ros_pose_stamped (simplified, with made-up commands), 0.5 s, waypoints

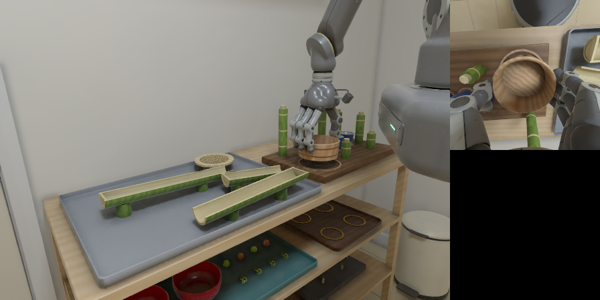R 277 -432 105, 1 2 -100, 65 76 2, 115, tips 0 -71 176, 30 61 178, 0 67 178, -30 61 178. Base. Camera 240 514 355, 33 -90 -29, -94 -33 -4
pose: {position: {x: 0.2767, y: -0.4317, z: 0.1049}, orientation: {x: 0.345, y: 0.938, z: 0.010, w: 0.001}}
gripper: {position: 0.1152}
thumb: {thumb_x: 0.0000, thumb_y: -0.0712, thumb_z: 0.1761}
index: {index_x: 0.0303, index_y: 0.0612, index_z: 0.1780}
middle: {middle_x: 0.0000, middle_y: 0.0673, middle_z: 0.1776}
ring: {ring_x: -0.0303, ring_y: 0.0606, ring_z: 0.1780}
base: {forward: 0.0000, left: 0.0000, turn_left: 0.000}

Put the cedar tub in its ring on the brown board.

pose: {position: {x: 0.2703, y: -0.4343, z: 0.0875}, orientation: {x: 0.346, y: 0.938, z: 0.008, w: 0.000}}
gripper: {position: 0.1002}
thumb: {thumb_x: 0.0000, thumb_y: -0.0553, thumb_z: 0.1773}
index: {index_x: 0.0303, index_y: 0.0536, index_z: 0.1781}
middle: {middle_x: 0.0000, middle_y: 0.0526, middle_z: 0.1785}
ring: {ring_x: -0.0303, ring_y: 0.0530, ring_z: 0.1781}
base: {forward: 0.0000, left: -0.0001, turn_left: 0.000}
